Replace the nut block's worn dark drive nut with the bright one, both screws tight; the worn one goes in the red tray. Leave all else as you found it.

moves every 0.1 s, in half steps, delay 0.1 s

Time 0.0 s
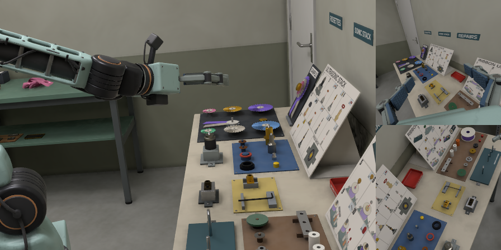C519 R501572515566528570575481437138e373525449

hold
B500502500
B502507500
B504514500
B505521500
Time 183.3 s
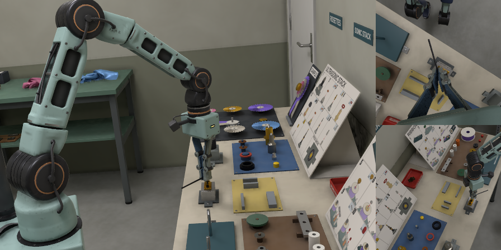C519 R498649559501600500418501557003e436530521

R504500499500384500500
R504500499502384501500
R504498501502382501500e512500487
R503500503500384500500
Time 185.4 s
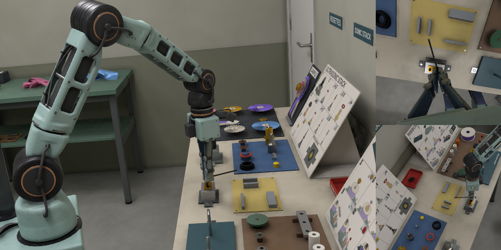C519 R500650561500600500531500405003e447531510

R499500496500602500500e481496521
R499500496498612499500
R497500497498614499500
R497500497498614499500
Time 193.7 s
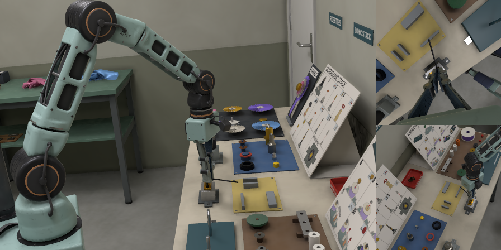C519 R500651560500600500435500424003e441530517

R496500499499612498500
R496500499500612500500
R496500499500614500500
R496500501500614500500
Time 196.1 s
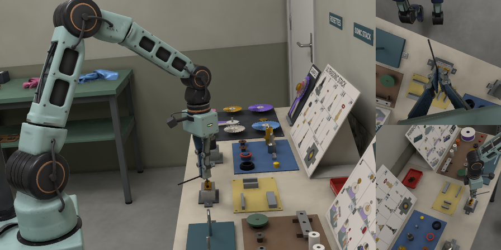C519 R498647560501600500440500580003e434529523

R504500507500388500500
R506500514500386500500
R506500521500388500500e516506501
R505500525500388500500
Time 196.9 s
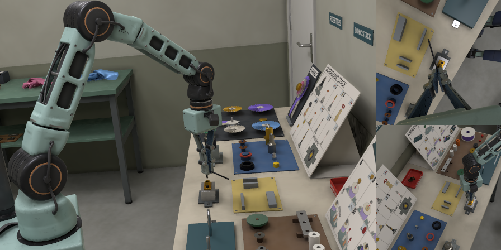C519 R500647566500600500426500433003e441531520

R501508504500412500500
R501508502501436498500
R499504502500466500500
R500500500
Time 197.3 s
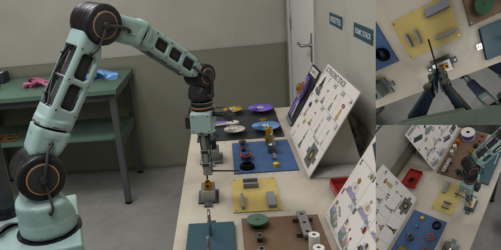C519 R500648568501600500484500401003e445532517

R500500500500498500500
R500500500
hold
hold
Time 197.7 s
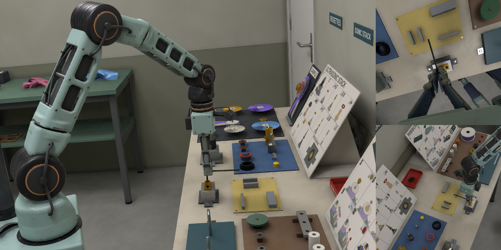C519 R500648568500600500489500401003e445532517

R500502500
hold
R502504501
R500506500500504500500
R501504498500528500500
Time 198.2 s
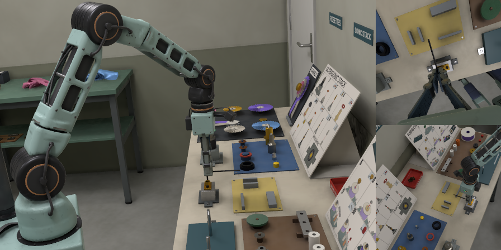C519 R501649568500600500489500401003e446532517

R499504498500556500500
R499504498500582500500
R497504497500602500500e481498521
R497504497500610500500
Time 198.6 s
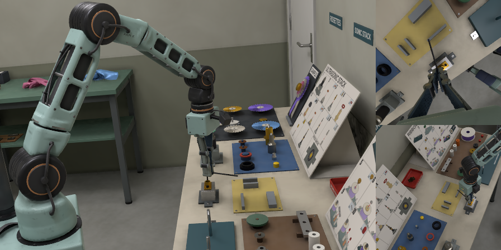C519 R500649567500600501445501416003e444532518

R497504497498614499500
R496504499498612501500
R496504499500614500500
R496504501500614500500
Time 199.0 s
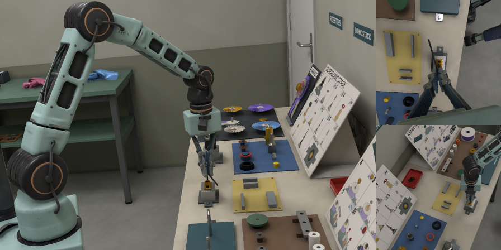C519 R500649567500600500401500484003e440532523

R496504501500614500500
R498504501499614502500
R497504503500614500500e481504528
R497504503500612500500
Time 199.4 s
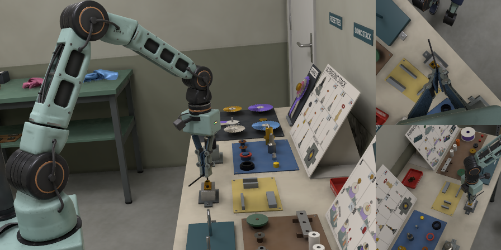C519 R499649567500600501422500563003e437532526

R499504504498614499500
R499504504500612500500
R501504504500614500500
R501504504500614500500
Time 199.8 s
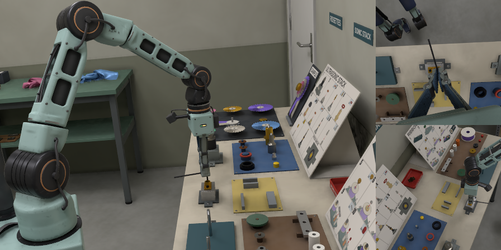C519 R498649568501600501507499600003e432533533

R501504502500610500500
R503504503500610500500e482514532
R503504503500614500500
R504504501498612499500
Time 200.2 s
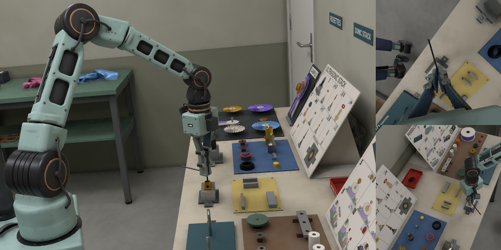C519 R499649569500600501571499570003e430534537

R504504501498614499500
R504504499498614499500
R504504499500614500500
R505504497500612500500
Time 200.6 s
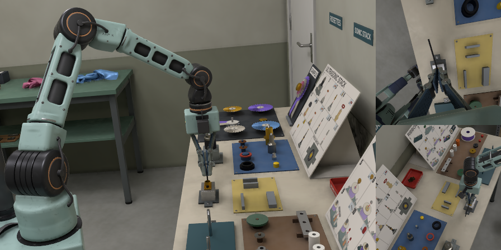C519 R500649569501600501600499493003e426538543

R503504497498612499500e480524540
R503504497498614499500
R501504496498608499500
R501504496498590499500
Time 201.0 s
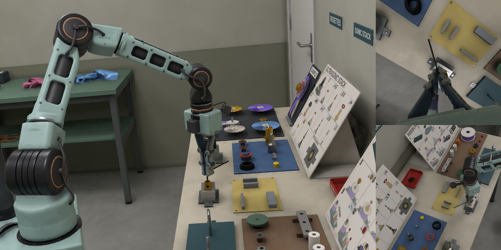C519 R500649569501600501562500422003e423542550

R501504498498564499500
R501504498500536500500
hold
hold
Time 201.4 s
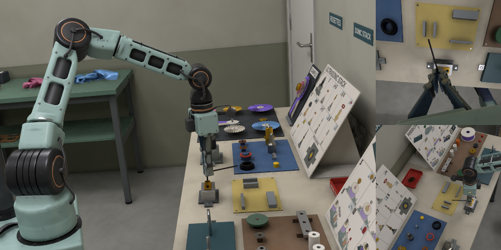C519 R501649568501600501527501404003e420545555

R500498500498494499500
R500494500498484499500
R498494501500454500500
R497496503499422502500
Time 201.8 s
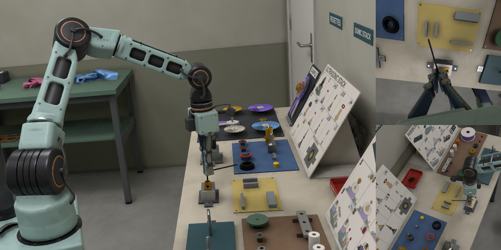C519 R501648568501600500536500407003e420545554

R498498501499402502500
R497500503500392500500e515480471
R498500501502388501500
R496500501502386501500
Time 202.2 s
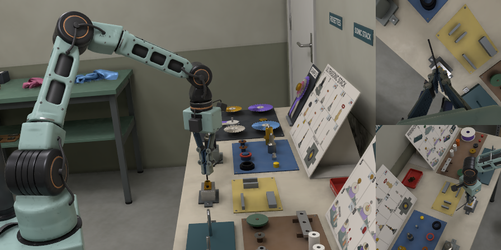C519 R500648569501600500589499455003e423540548

R496500501500386500500
R496500501500386500500
R496500499500386500500
R497498497502388501500
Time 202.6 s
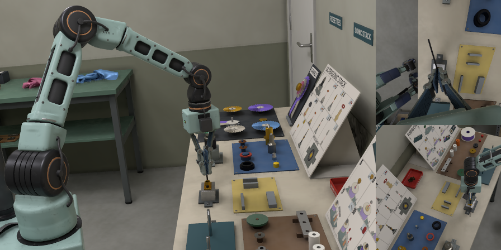C519 R499648569501600500592499538003e427536541

R497498497502388501500e512490474
R499500498500386500500
R497502497500388500500
R499500496500388500500
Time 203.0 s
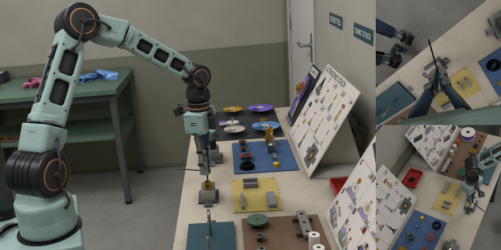C519 R498648568501600500533499594003e430534535

R500498494500388500500
R501500496500386500500
R503500497500386500500
R503500497500388500500
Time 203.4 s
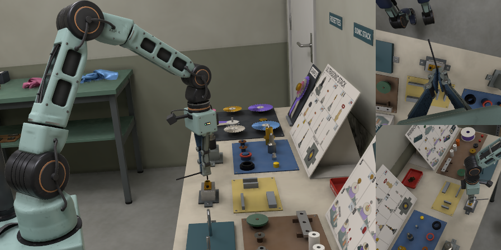C519 R498648567501600501450500587003e433532529

R503500497500390500500
R503500497500388500500
R504500499500386500500e514500488
R504500501500388500500
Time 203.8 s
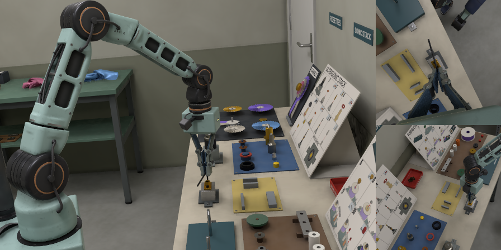C519 R499648567501600501402501521003e437531524

R504500501500388500500
R504500501500388500500
R503500503500388500500
R503500503500390500500
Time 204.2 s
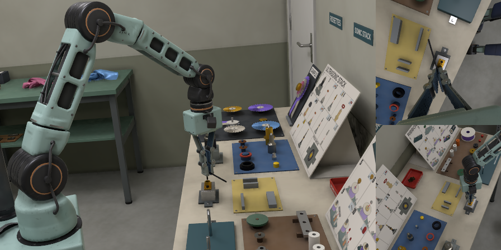C519 R500648567500600500427501432003e442532520

R501500502500390500500
R501500502500388500500
R501500504500386500500e512502487
R501500504500392500500
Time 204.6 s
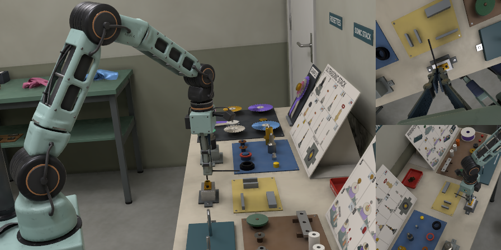C519 R500648568500600500491500400003e445532517

R499502504500410500500
R499502502502436501500
R499502502502466501500
R500502500500490500500
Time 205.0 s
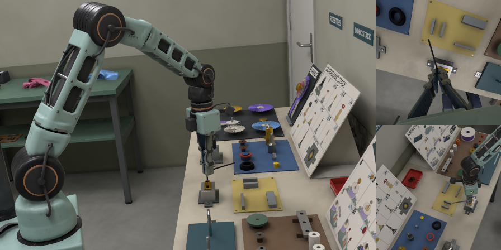C519 R500648568500600500549500413003e447533515

hold
R500500500500500500500
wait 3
R500502500
R500506500
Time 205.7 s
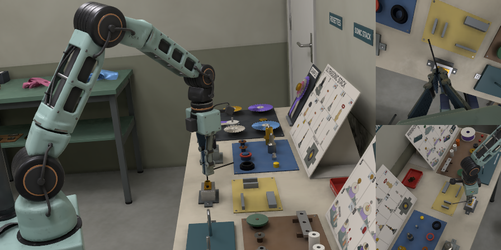C519 R500649568500600500550500414003e447533515

R500508500500504500500
R500504500500526500500
R501504498500554500500
R499504496500584500500
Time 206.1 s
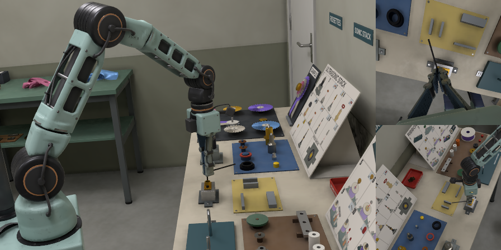C519 R500649568500600500538500408003e447533515

R499504496500606500500
R499504496498616499500
R497504495498618501500
R497504497499614502500e480498525
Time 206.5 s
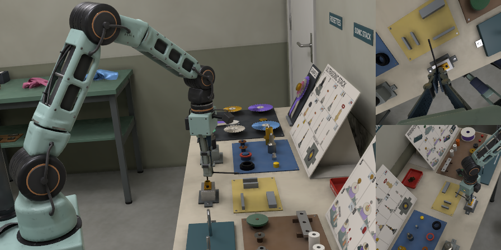C519 R500649567501600500463501407003e444532518

R497504497500618500500
R496504499498618499500
R496504499498616499500
R496504499500614500500
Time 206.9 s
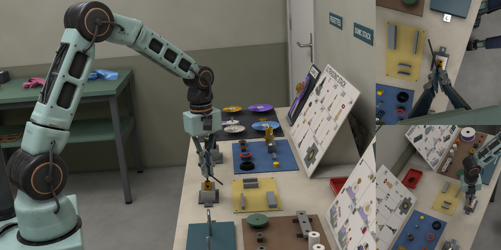C519 R500649567501600500402501479003e439532523

R496504501500618500500
R496504501499616502500
R497504503499618502500
R497504503500616500500
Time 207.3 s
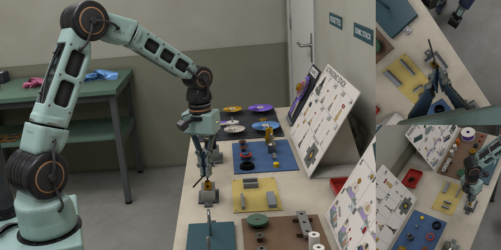C519 R499649567500600501415500553003e437532526

R497504503500616500500e479506527
R499504504500616500500
R499504504498616499500
R501504504498618499500
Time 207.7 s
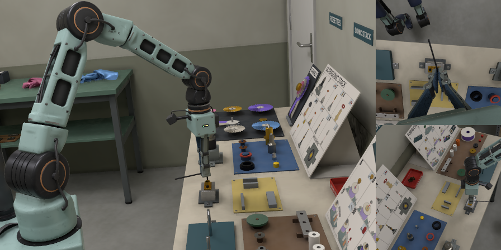C519 R498649568501600501484499599003e433533531

R501504504500616500500
R503504503500616500500
R503504503500618500500e481514534
R504504501500616500500
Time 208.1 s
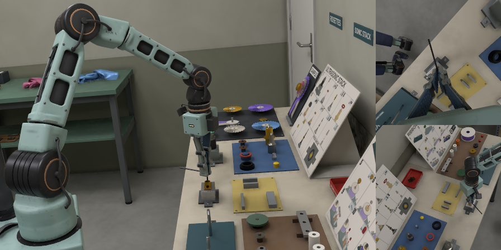C519 R499649569500600501565499576003e430535537

R504504501498618499500
R504504501498618499500
R504504499498618499500
R504504499500618500500
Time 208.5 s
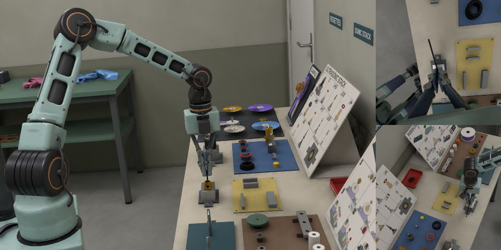C519 R499649569501600501600499499003e426538544

R503504497498616499500e480526540
R503504497498616499500
R503504497498612499500
R501504496498594499500
